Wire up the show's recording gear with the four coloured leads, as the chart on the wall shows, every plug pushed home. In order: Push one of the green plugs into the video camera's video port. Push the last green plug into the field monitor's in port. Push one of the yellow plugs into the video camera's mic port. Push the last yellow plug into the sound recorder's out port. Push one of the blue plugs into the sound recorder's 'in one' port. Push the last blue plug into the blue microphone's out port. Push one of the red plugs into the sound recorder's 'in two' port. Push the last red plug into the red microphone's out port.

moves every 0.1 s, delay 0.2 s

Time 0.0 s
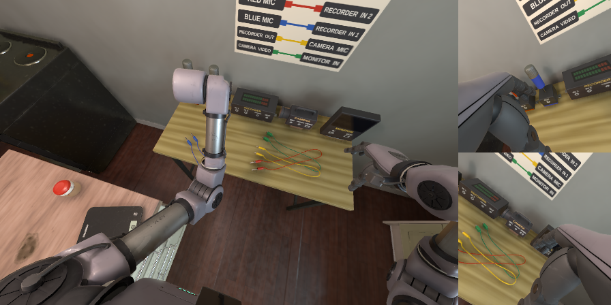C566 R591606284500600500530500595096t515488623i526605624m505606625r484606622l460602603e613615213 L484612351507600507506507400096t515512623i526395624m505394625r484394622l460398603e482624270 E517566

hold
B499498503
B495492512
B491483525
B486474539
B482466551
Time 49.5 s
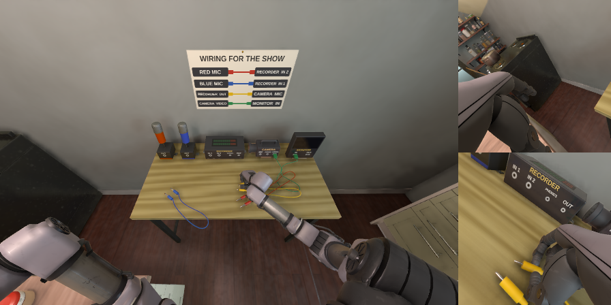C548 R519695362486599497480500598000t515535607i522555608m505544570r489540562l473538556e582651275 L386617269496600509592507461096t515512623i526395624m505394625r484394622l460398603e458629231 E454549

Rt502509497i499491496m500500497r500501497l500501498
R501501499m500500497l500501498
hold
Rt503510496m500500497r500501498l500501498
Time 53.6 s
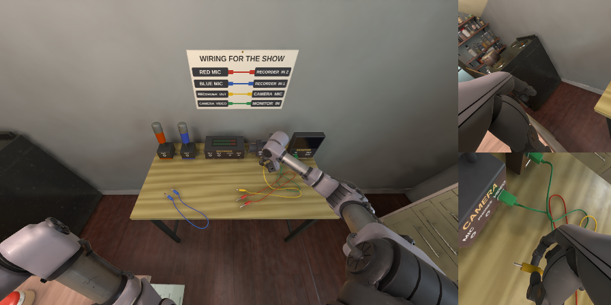C548 R546676379440579510577561483000t514535607i522555609m505545563r488543556l472540551e597625307 L386617269496600509592507461096t515512623i526395624m505394625r484394622l460398603e458629231 E454549

R500510504498506501500
R500505502
hold
hold
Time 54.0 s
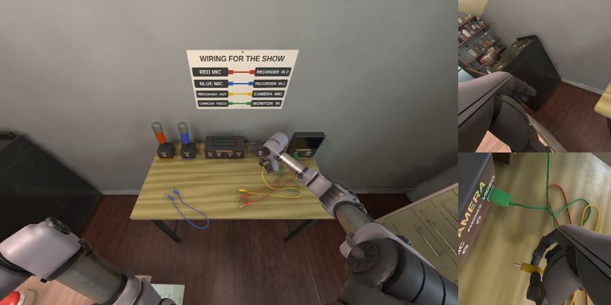C548 R546681381439578513574562473000t514535607i522555609m505545563r488543556l472540551e592627307 L386617269496600509592507461096t515512623i526395624m505394625r484394622l460398603e458629231 E454549

hold
R500501506501499500500
R500502513
R500504522502499500500
R500505528502499500500
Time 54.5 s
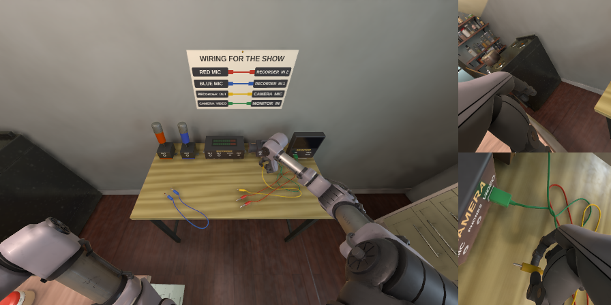C548 R546681382439578513574562474000t514535607i522555609m505545563r488543556l472540551e590628308 L386617269496600509592507461096t515512623i526395624m505394625r484394622l460398603e458629231 E454549

R499505528
R499504526501499500500
R500503520
R500501514501500499500
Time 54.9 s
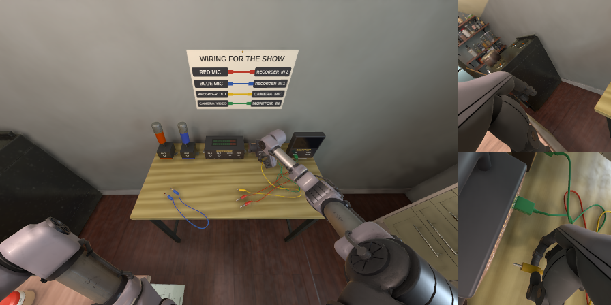C548 R546683392438578513574563476000t514535607i522555609m505545563r488543556l472540551e580628312 L386617269496600509592507461096t515512623i526395624m505394625r484394622l460398603e458629231 E454549

R500500510501500499500
R499499508
R499498507
R499498507
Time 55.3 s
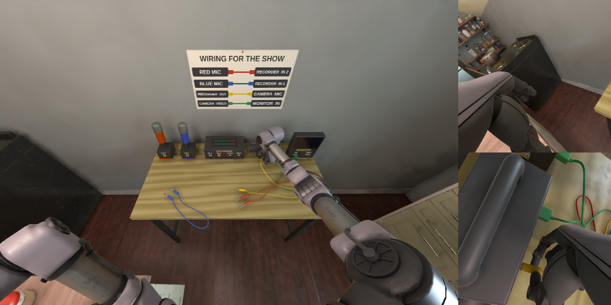C548 R546684399439578513575563477000t514535607i522555609m505545563r488543556l472540551e571626316 L386617269496600509592507461096t515512623i526395624m505394625r484394622l460398603e458629231 E454549

Rt505509496i499490494
hold
hold
Rt504512495i499488493
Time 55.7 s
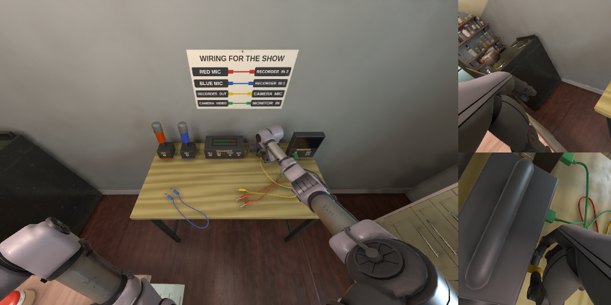C548 R546683400439578513575562477000t514536607i522555609m505545563r488543556l472540551e569625318 L386617269496600509592507461096t515512623i526395624m505394625r484394622l460398603e458629231 E454549

Rt506519490i499482487m500500501r500500501l500500501
R500498504t506522487i499480484
R499498505t506522487i498478484
R499497507m500500499r500500499
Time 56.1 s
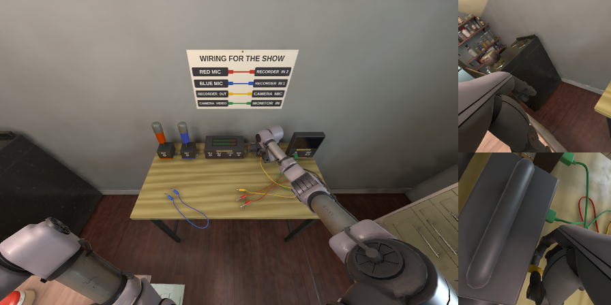C548 R546683400439578513575562477000t515537607i522555609m505545563r488543556l472540551e569625318 L386617269496600509592507461096t515512623i526395624m505394625r484394622l460398603e458629231 E454549

R498497509l500500499
R498496510
R497495511
R498494512
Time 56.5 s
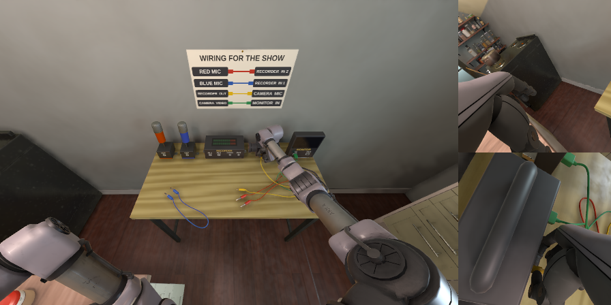C548 R546684401439578513575562476000t512538607i522555609m505545563r488543556l472540551e566623319 L386617268496600509592507461096t515512623i526395624m505394625r484394622l460398603e458629231 E454549

R498493514t507520488
R498493514
R498493513
hold
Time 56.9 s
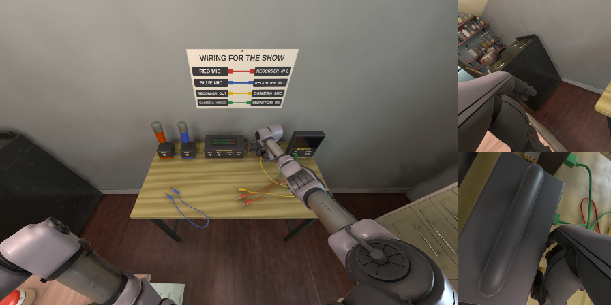C548 R546684403439578513575562476000t509539606i522555609m505545563r488543555l472540551e563621321 L386617268496600509592507461096t515512623i526395624m505394625r484394622l460398603e458629231 E454549

hold
hold
R498495506
R499497504501500500500
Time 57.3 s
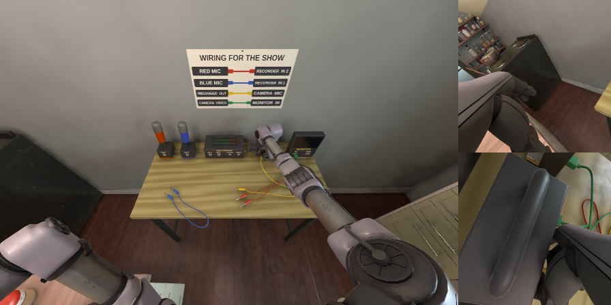C548 R546684404439578513575562476000t508540606i522555609m505545563r488543555l472540551e562620322 L386617268496600509592507461096t515512623i526395624m505394625r484394622l460398603e458629231 E454549

R499498502
R500500500500499500500
hold
hold
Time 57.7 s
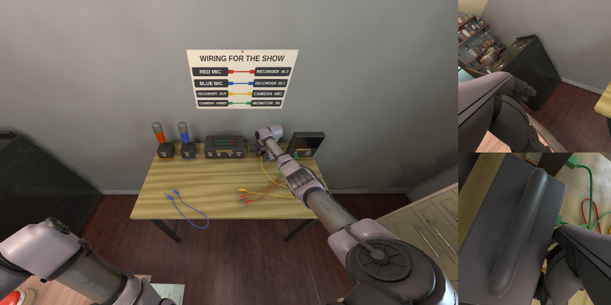C548 R546684403439578513575562476000t508539606i522555609m505545563r488543555l472540551e564621321 L386617269496600509592507461096t515512623i526395624m505394625r484394622l460398603e458629231 E454549

R499499501500500500500
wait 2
Rt508515492i499483489
Rt503505498i500494497
Rt500499500i500499500
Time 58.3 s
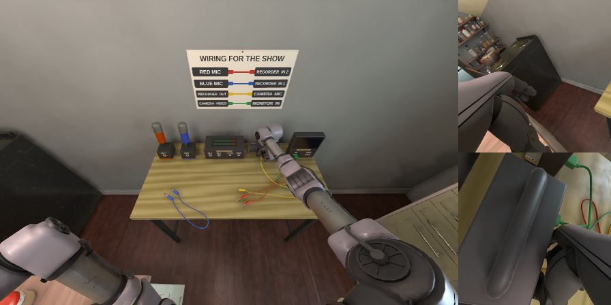C548 R546684403439579513575562476000t509539606i522555609m505545563r488543555l472540551e564622320 L386617269496600509592507461096t515512623i526395624m505394625r484394622l460398603e458629231 E454549

R499500501i500501500
hold
Rt501500499i500501499
Rt500497500i500502500
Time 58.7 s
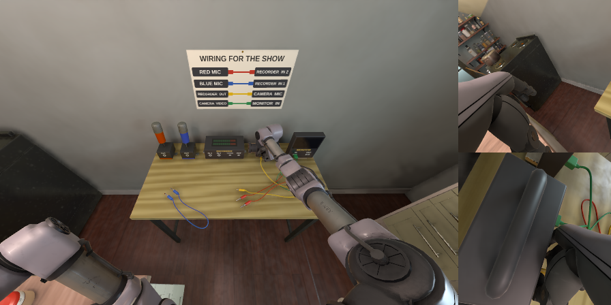C548 R546684403439578513575562476000t508537606i522557610m505545563r488543555l472540551e564622320 L386617269496600509592507461096t515512623i526395624m505394625r484394622l460398603e458629231 E454549

Rt503493501i501506500m500499503r500499503l500499502
Rt506492502i501507500m500499507r500499505l500499504
Rt505496502i500504500m500499509r500499506l500499504
Rt504499501r500499506l500499505
R500500498t502501500i500499500m500500504r500499505l500499504
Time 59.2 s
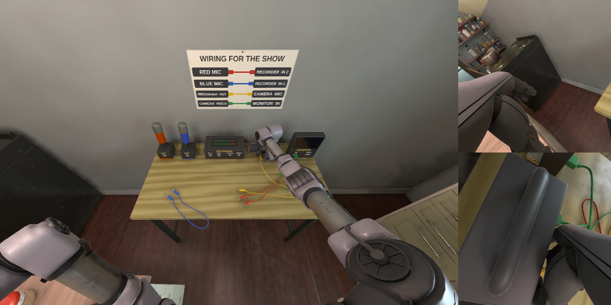C548 R546684403439578513575562476008t512530608i522563610m505543568r488542559l473539554e564622320 L386617269496600509592507461096t515512623i526395624m505394625r484394622l460398603e458629231 E454549

R500500495m500500502l500499504
R500500493m500500502r500499502
R500501491
R499500491501499501500
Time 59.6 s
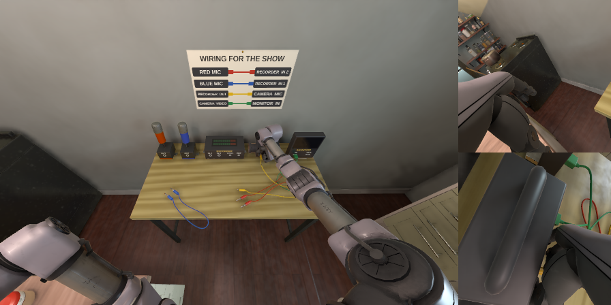C548 R546684402439579513575562476008t515530608i522563610m505543573r489541565l473538559e566623319 L386617269496600509592507461096t515512623i526395624m505394625r484394622l460398603e458629231 E454549

R499501490
R500500492
R500500494
R500500497
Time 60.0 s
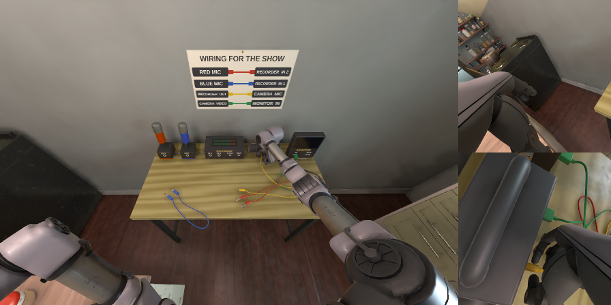C548 R546684398439578513575562477008t515530608i522563610m505543574r489540566l473538559e571626316 L386617269496600509592507461096t515512623i526395624m505394625r484394622l460398603e458629231 E454549

hold
hold
Rt500501500i500498500
Rt500504500i499495500
hold
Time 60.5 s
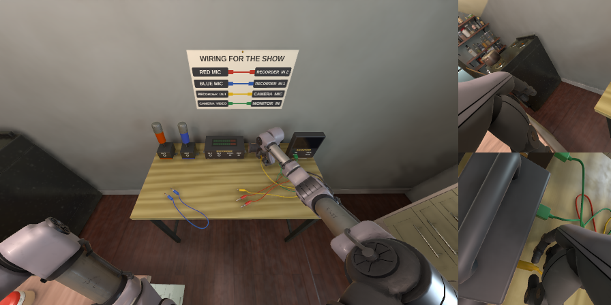C548 R546684397439578513575563477008t515530608i522563610m505543574r489540566l473538559e573627315 L386617269496600509592507461096t515512623i526395624m505394625r484394622l460398603e458629231 E454549

Rt500504500i499495500
Ri499495500
Rt500502501i500500499
Rt500503500i500501499
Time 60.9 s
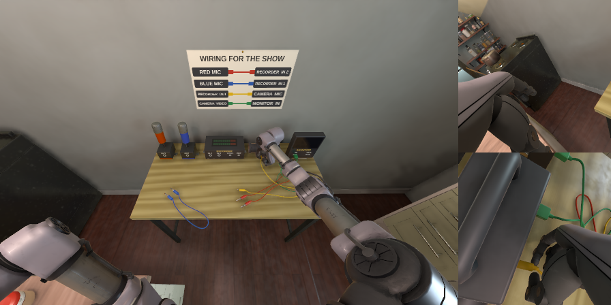C548 R546684397439578513575563477001t515535608i522557610m505543574r489540566l473538559e573627315 L386617269496600509592507461096t515512623i526395624m505394625r484394622l460398603e458629231 E454549

Rt500504500
Rt500504499
Rt501501499i500498499
Rt501504497i499494497m500500498r500501498l500500498
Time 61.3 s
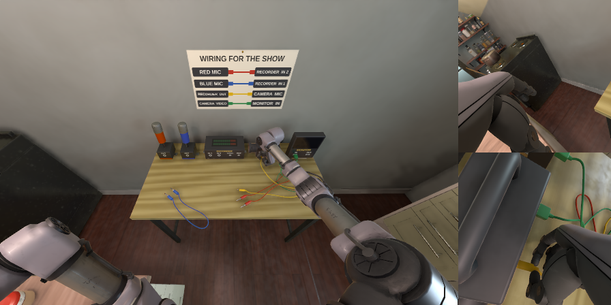C548 R546684397439578513575563477000t515538609i522558609m505543574r489540566l473538559e573627315 L386617269496600509592507461096t515512623i526395624m505394625r484394622l460398603e458629231 E454549

Rt501506496i499493496m500500497r500500497
Rt501506497m500500497r500500497l500500497
R500499502m500500497r500500497
R500498503m500500497r500500497l500500498
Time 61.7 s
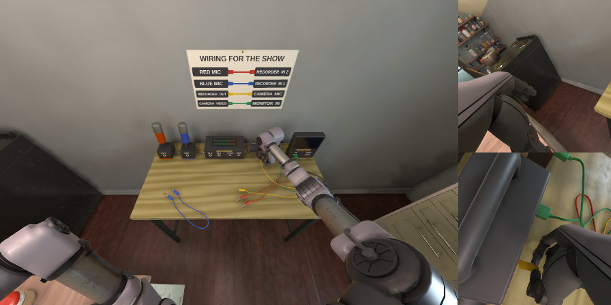C548 R546684397439578513575563477000t515539607i522556608m505543572r489540564l473538558e573627315 L386617269496600509592507461096t515512623i526395624m505394625r484394622l460398603e458629231 E454549

R499497506t502506497i500494497m500500497r500500497l500500498
R499496508t502508496i499492496m500500497r500500497l500500498
R498495510501500500500t502509495i499490495m500500497r500501497l500501498
R498494512t503510495i499489494m500500497l500501498
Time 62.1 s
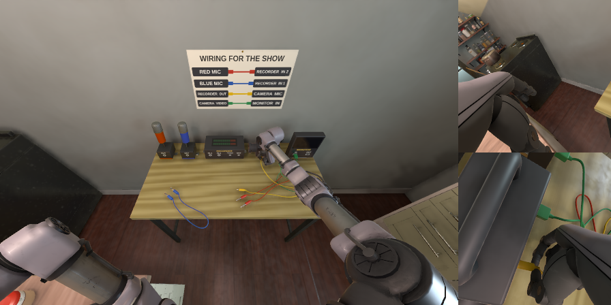C548 R546684397439578512575562477000t515540607i522556608m505543568r489540560l473538555e571626316 L386617268496600509592507461096t515512623i526395624m505394625r484394622l460398603e458629231 E454549

R498493513t504512494i499487493m500500497r500501498l500501498
R498492514t504513493i499485491m500501498r500501499l500501498
R499493513m500501498r500501499
R500495510t506513493m500501499r500501499l500501499
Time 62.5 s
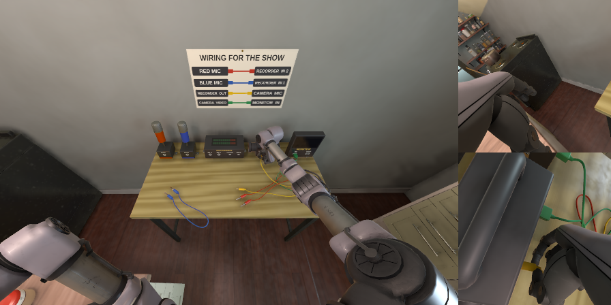C548 R545683399439578513574563476000t512541606i522557609m505543564r488541557l473539552e569625318 L386617268496600509592507461096t515512623i526395624m505394625r484394622l460398603e458629231 E454549

Ri499484490m500501499r500501499
hold
hold
R499496506
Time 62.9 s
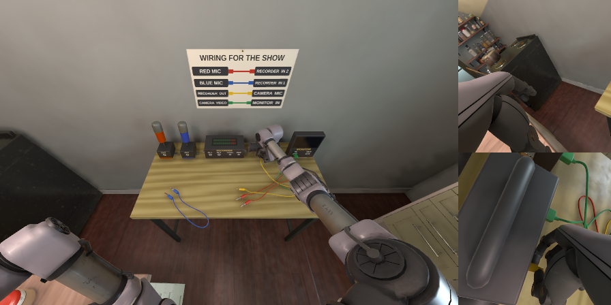C548 R545683400439578513574562476000t510541606i522557609m505545563r488543556l472540551e568624318 L386617268496600509592507461096t515512623i526395624m505394625r484394622l460398603e458629231 E454549

R500497503501500500500
R500498499500500500500
R500499496
R500500496
hold
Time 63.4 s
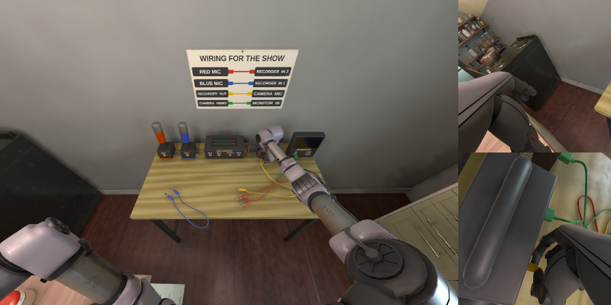C548 R545683399439578513574562476000t512541606i522557609m505545562r488543556l472540551e570625317 L386617269496600509592507461096t515512623i526395624m505394625r484394622l460398603e458629231 E454549

hold
R500500498
Rt504508496i499490493m500499503r500499502l500499502
R501499498t503496500i500500498m500498507r500499505l501498505
R501498498t503489502i501507500m500499506r500498509l500499505
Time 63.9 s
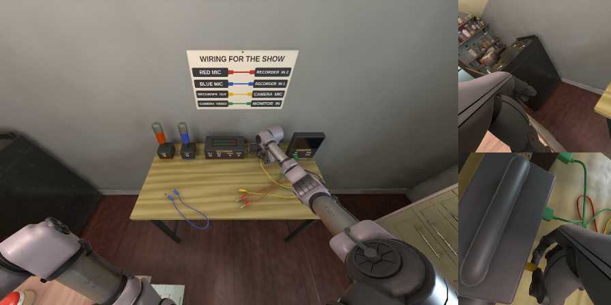C548 R545683399439578513574562476000t513540607i522557610m505545563r488543556l472540551e570626316 L386617269496600509592507461096t515512623i526395624m505394625r484394622l460398603e458629230 E454549

R503496498t502488502i501509501m500499508r500498508l500499505
R506492498t500490501i501508501m500500506l500499504
R509486494500498499500t499496500i500503500
R510480490501495498500
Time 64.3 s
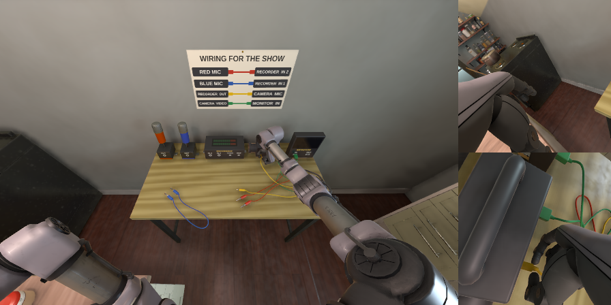C548 R546682398439578513574562476009t516529609i522564610m505543572r489540565l473538557e573626316 L386617269496600509592507461096t515512623i526395624m505394625r484394622l460398603e458629231 E454549

R507477485503491495500t500501500i500499500
R502479479504488493500
R494488475505486492500
R489497475505485492500
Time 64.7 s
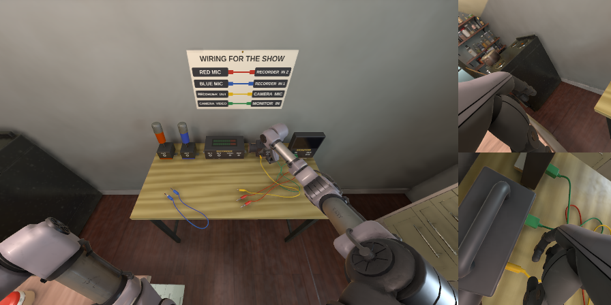C548 R549674393442581510579559485012t515527608i523565609m505543574r489540566l473537559e585625312 L386617269497600509592507461096t515512623i526395624m505394625r484394622l460398603e458629231 E454549

R485503474505484491500
R485505474505484491500
R484505473506484491500
R484505473506485491500
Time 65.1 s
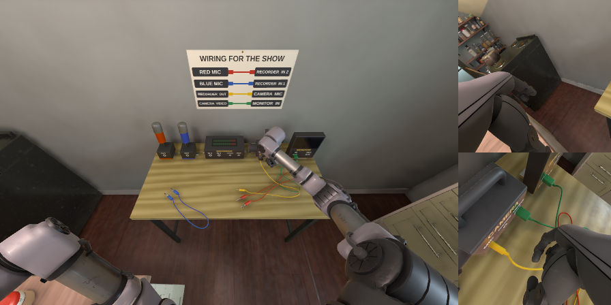C548 R546673384450586506586550504011t515528608i523565610m505543574r489540566l473537559e588629307 L386617269496600509592507461096t515512623i526395624m505394625r484394622l460398603e458629231 E454549

R484505474506485491500
R485505474505485491500
R484505474505484491500
R484506473505484491500
